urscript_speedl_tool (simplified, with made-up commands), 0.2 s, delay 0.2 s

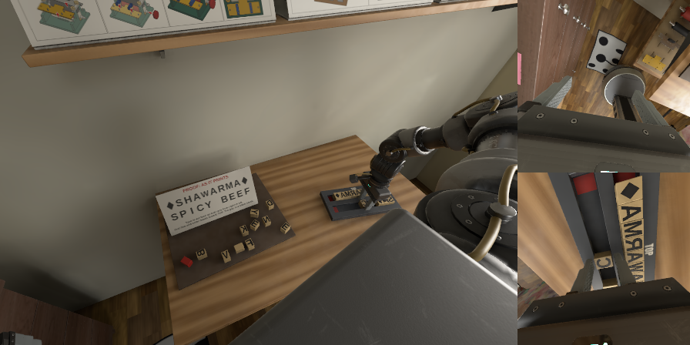R 410 704 496, 0 100 0, -17 0 99, 38. L -483 540 9, 0 100 0, 82 0 57, 110. Base. Head -35 47. Camera 744, 0 73 68, 100 0 0

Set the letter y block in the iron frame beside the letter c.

right: speedl(in_tool([0.172, 0.010, -0.065, 0.00, 0.00, 0.79]), a=5)
right: rq_move(167)
left: speedl(in_tool([0.000, 0.000, 0.000, 0.00, 0.00, 0.00]), a=5)
left: rq_move(0)
set_base([0.000, 0.000, 0.00])
set_head([0.00, 0.00])
